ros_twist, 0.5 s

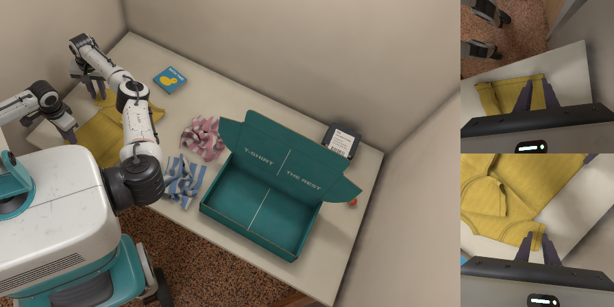R 625 -207 28, 0 0 -100, 42 91 0, 26. L 473 -68 29, 0 0 -100, 87 50 0, 26. Base. Camera -294 -218 1179, 39 -27 -88, -40 -91 11

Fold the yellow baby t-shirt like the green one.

right_twist: {linear: {x: -0.002, y: -0.005, z: -0.032}, angular: {x: 0.00, y: 0.00, z: 0.00}}
right_gripper: {position: 0.026}
left_twist: {linear: {x: 0.006, y: 0.003, z: -0.033}, angular: {x: 0.00, y: 0.00, z: 0.00}}
left_gripper: {position: 0.026}
cmd_vel: {linear: {x: 0.000, y: 0.000}, angular: {z: 0.000}}
